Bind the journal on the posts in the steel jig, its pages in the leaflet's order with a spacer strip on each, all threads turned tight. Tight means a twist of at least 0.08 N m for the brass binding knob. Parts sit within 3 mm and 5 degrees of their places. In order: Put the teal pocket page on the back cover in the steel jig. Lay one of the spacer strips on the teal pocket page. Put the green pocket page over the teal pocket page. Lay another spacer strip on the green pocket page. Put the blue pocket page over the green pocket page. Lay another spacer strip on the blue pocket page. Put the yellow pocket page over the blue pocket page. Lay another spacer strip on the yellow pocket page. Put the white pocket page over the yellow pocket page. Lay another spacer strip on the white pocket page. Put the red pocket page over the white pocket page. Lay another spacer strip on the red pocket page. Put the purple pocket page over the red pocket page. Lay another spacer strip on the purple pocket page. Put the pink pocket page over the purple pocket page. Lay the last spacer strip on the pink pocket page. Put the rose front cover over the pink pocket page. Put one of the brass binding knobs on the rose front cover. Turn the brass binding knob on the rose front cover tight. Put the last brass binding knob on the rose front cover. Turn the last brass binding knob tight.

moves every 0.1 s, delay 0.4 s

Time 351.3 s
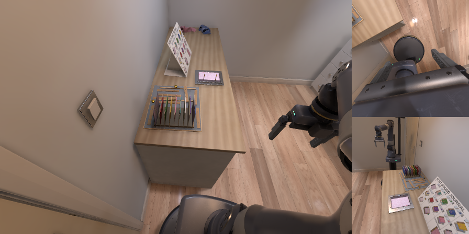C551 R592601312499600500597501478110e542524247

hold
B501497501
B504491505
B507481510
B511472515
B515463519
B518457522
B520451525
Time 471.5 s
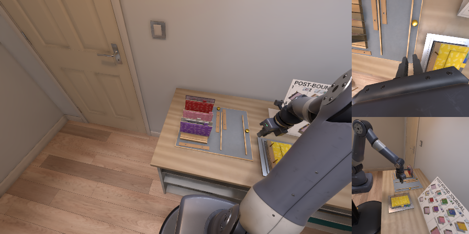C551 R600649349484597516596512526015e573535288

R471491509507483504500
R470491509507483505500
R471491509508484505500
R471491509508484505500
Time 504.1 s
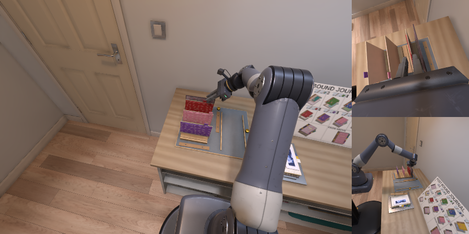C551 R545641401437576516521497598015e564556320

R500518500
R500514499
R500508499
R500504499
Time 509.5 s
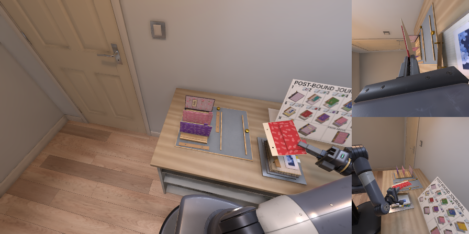C551 R635640328433515573528596506005e621567272

R505504495
hold
hold
hold
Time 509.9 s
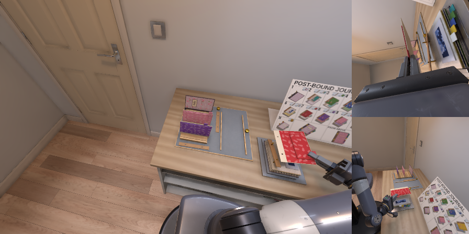C551 R643646322440513579518598497005e626572266

hold
hold
R498499501
hold
R498499501
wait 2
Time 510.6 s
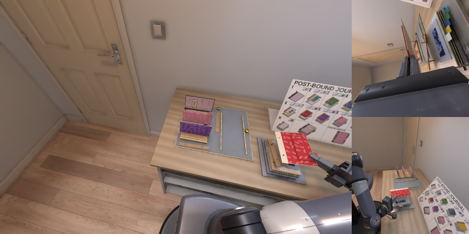C551 R643646321441513579518598496005e626572266

hold
hold
hold
R500509499500500501500
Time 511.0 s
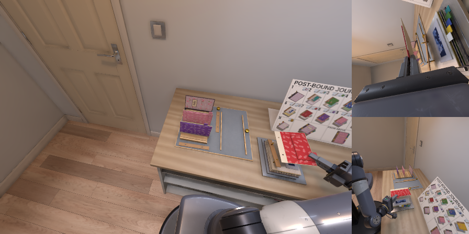C551 R643646321441513579518598496005e626572266

R500519499501500502500
R499521499
R499519499
R499514500
R499509500
R499507500
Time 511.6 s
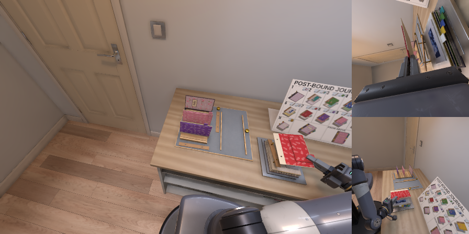C551 R643651321440512579516599497005e628576266

R499507500
R499506500
R499505500
hold
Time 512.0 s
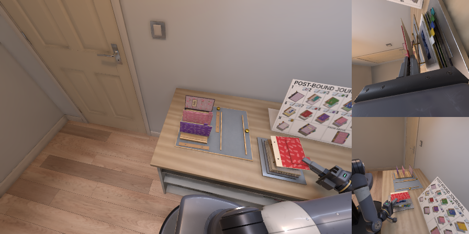C551 R643658321441512580516599497005e630581266

hold
hold
R499506500
R499513500
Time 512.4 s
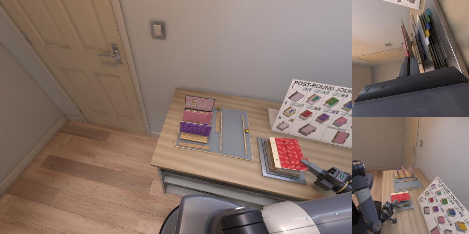C551 R643660321441512580516599497005e631583267

R500513500
R500507500
R499503500
hold
hold
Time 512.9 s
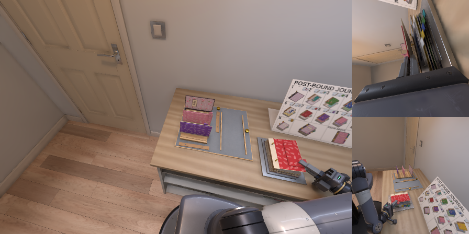C551 R643663321441512580516599497005e632585267

hold
R499500500500500500511
hold
hold
hold
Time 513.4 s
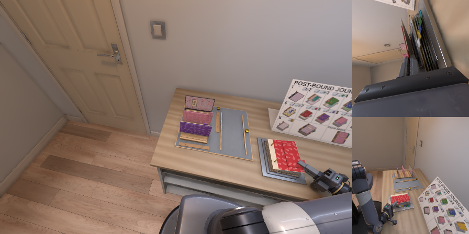C551 R643665321441512580516599497005e632587267

hold
hold
R510498497
R521497494
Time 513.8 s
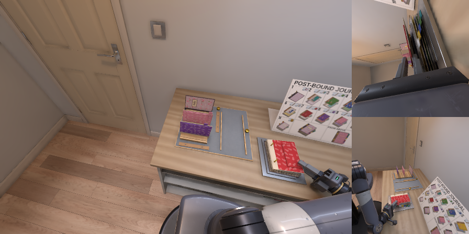C551 R643665321441512580516599497016e632587267

R525497494
R522495496499500500520
R512488503494502500500
R500480511489505500500
R488474518486506501500
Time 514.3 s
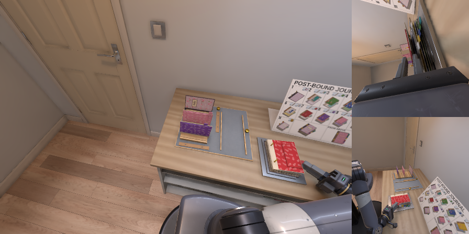C551 R650664319440512579516599497016e633591265

R481473522484506501500
R476476526483506500500
R473482529483506500500
R469489533483506501500
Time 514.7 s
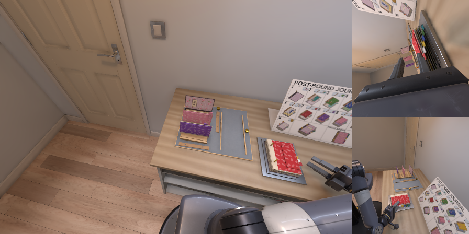C551 R652657324445523580514597482036e629579267

R467496535484505501500
R465500537485505500500
R464502538485505500500
R465503536486505500500
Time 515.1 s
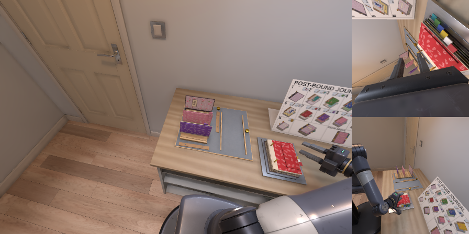C551 R640649336452543576510589456036e616560275

R466503536486505500500
R465503536486506501500
R465503536486506501500
R465503536486505500500
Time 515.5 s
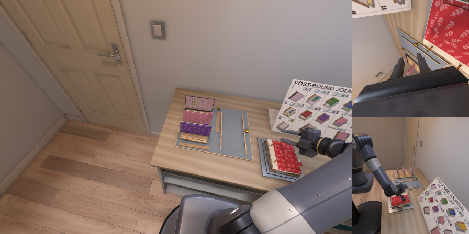C551 R625650353457560568506577436036e602551285

R465503537485505500500
R464503536485505501500
R465502535486506501500
R464502536486506500500
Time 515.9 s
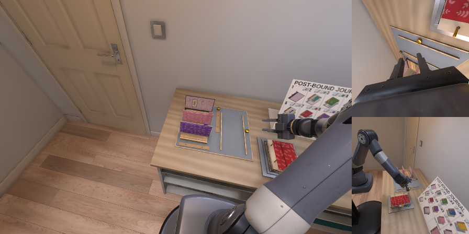C551 R612652367461571558500563422036e593548293

R464503535486505501500
R464503535486506501500
R465503535486506501500
R465506535486505501500
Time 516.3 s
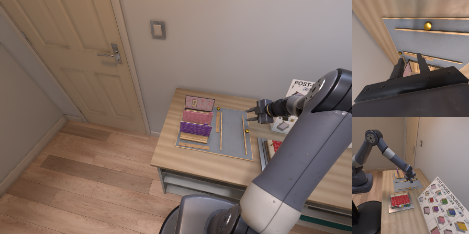C551 R594653385465584541492541409036e580549306

R467512533487505501500
R468520531489505500500
R470527529491504500500
R476529524493503501500
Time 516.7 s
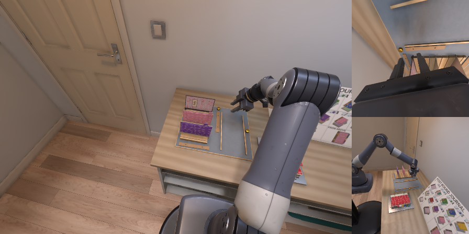C551 R578656400466591524485520403036e573558319

R480529519494503501500
R486521513496502500500
R491514508498501500500
R497506503
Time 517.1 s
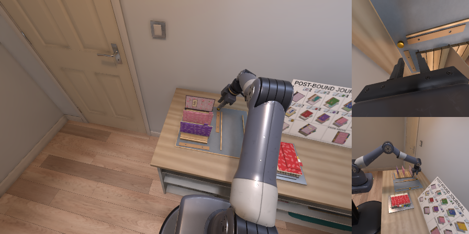C551 R565667413467594511479505402036e567575332

hold
R500499500
hold
hold
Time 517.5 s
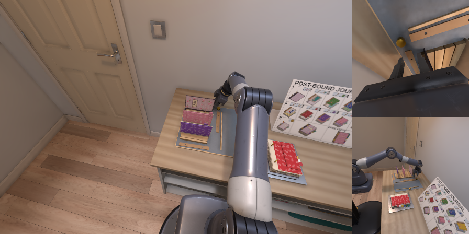C551 R561674417467594508477500403036e565585337

hold
hold
R501499498
R502499498
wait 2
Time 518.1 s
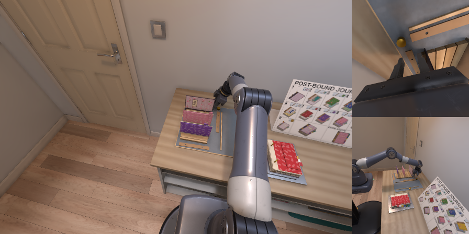C551 R561674418467594508477500403036e565585337

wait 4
R498505500500499501500
R497510500499498501500
R498510500
R499507500
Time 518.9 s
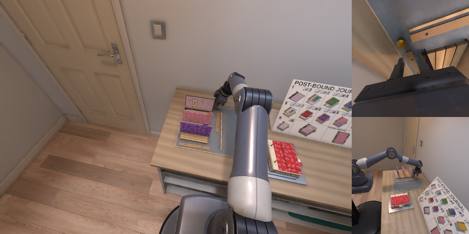C551 R561674418467594508477501403036e565585337

R500504499
R500502499
hold
hold
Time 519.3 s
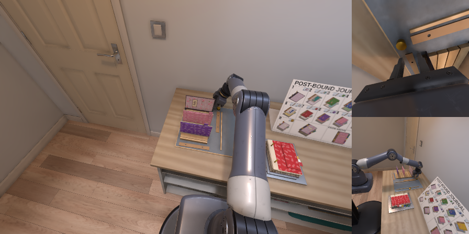C551 R560678418466594507479499402036e565588338

R500499499501500500464
hold
hold
hold
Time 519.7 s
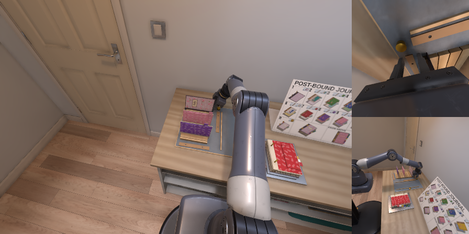C551 R560679418466594507479499402036e565589338

hold
hold
hold
hold
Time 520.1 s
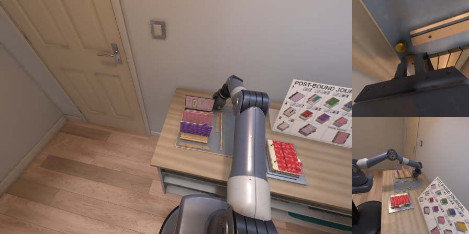C551 R560679418466594508479500402019e565588338

R501485499
R501470499
R500456499
R500449499
R501446498
R503446496499498501500
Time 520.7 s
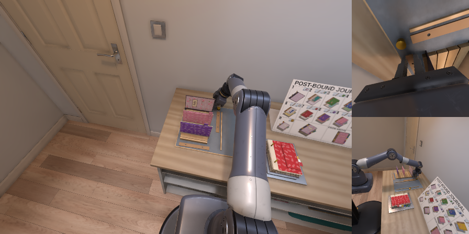C551 R560673418466594508479500402019e565585337

R509455487499492501500
R517465479500487500500
R522477473500483500500
R523489472500482500500
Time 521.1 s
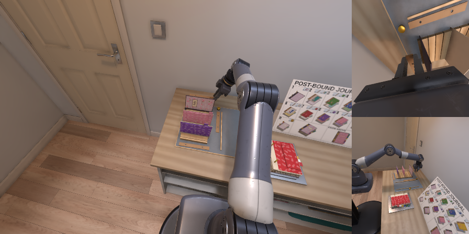C551 R561653418466594508479500402019e564577333

R523495471499482500500
R524495470499482500500
R524494471500482500500
R525494471500481499500
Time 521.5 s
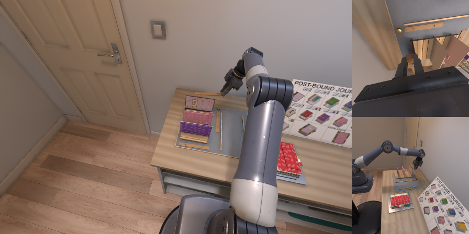C551 R568640409465594500500500400019e567569329

R524494471500481499500
R524495471499482500500
R524495471499482500500
R525495471500481500500
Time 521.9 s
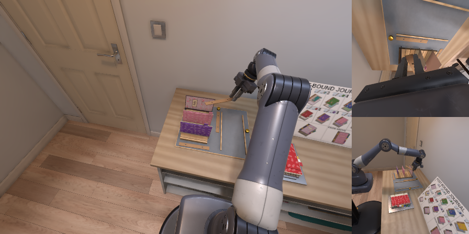C551 R580637395467594489531500405019e572563323

R525494471500481500500
R525494471500482499500
R524494471500482499500
R525494471499482500500
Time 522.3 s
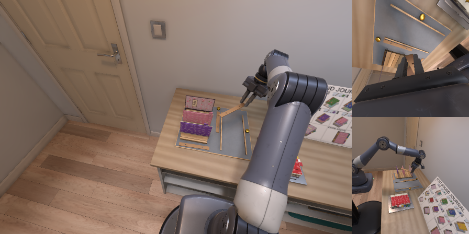C551 R591635382471594481557501418019e576559318

R525495472499482500500
R525495471500481499500
R525494471500481499500
R525495472500481500500
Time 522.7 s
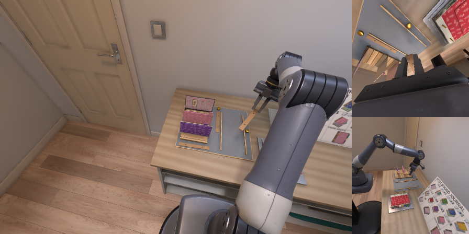C551 R602633370477594474577501436019e578554313

R525503473500482500500
R524514474499483499500
R516531482500489499500
R506544492500495500500
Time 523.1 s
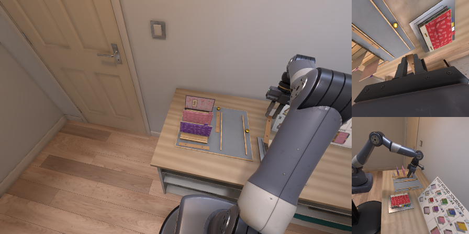C551 R612631360485594469591501458019e579551309

R502547497
R501542499
R500530500
R499519500
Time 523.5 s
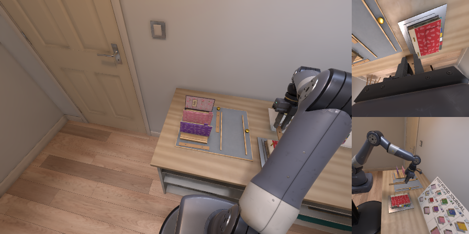C551 R620644350492594466597501478019e583551307

R499508499
hold
R500499499
hold
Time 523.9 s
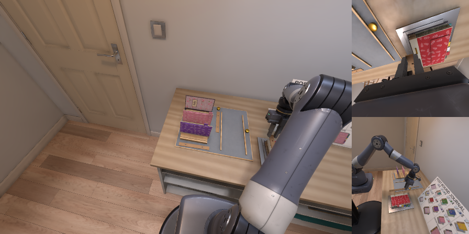C551 R620658350492594466598500478019e586557311

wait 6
R499500499
hold
hold
hold
hold
hold
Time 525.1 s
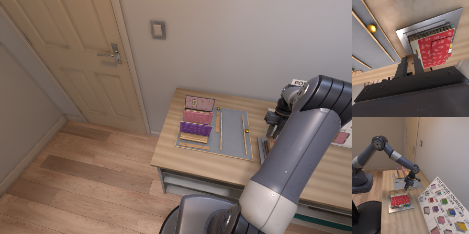C551 R620659350492594466597500478019e586557311

hold
R511500501
R520502503500499499500
R515504502
R504505500
R500504499500500500500
R500504499
R500504499
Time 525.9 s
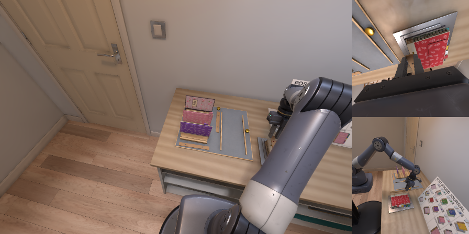C551 R625660351492594466598500478019e589560312

R500504499
R500504499
R500504499
hold
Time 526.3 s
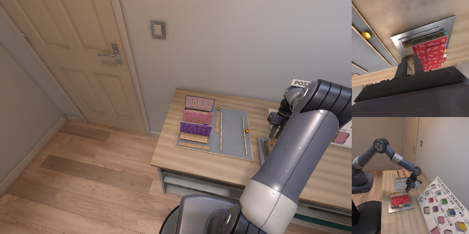C551 R626662351492594466598500478019e589562313

hold
hold
R499506499
R499512499
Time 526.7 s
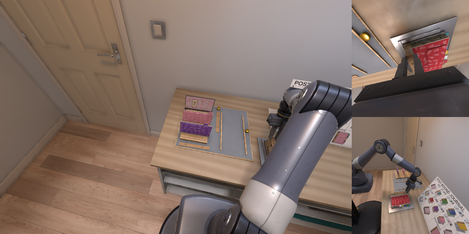C551 R626664351492594466598500478019e590562313

R500512500
R500507500
R500503499
hold
hold
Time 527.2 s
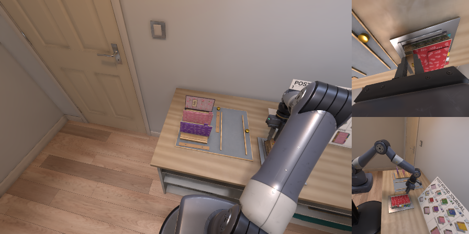C551 R626668351492594466598500478019e590564315

hold
R500499499500500500510
R499499499500500500508
hold
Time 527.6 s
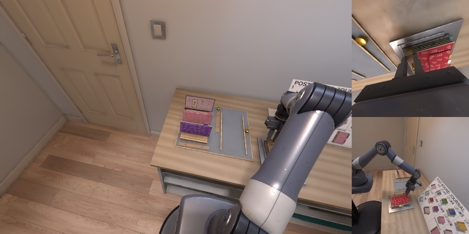C551 R626669351492594466598500478019e591565315

hold
hold
hold
hold
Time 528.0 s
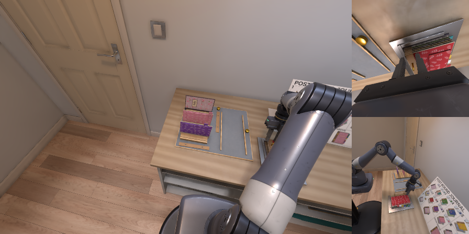C551 R626669351492594466598500478029e591565315

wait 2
R499476499501499500500
R496456500502498501488
R487458501505494503500
R478474502507488505500
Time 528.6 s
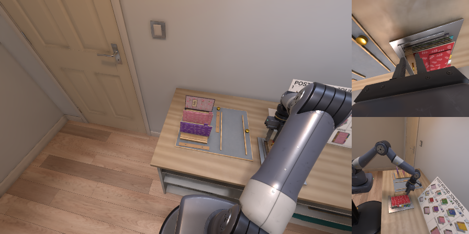C551 R626669351492594466598500478027e591565315

R473485503509486506500
R472490504510486506500
R473493504510486506500
R472493503510485506500
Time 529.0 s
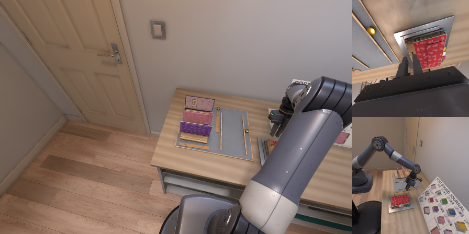C551 R622655352492595471599504485015e585554309

R473493503510486506500
R473492503510486506500
R472492503510486507500
R472492503510485507500
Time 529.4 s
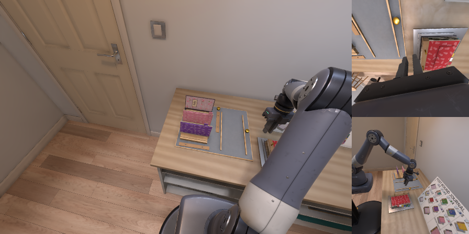C551 R612651354489598482599512506015e580548304

R473492503510486506500
R472492503510486506500
R472492503510486506500
R472492503510486506500
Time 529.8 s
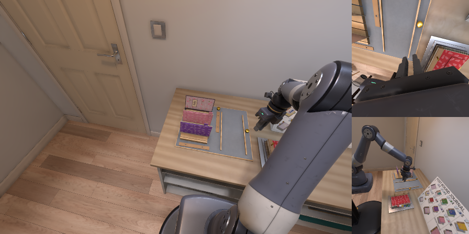C551 R599648355482598494594519530015e574542299

R472492503509486506500
R472492502509486507500
R472492502510486507500
R473492503510486506500
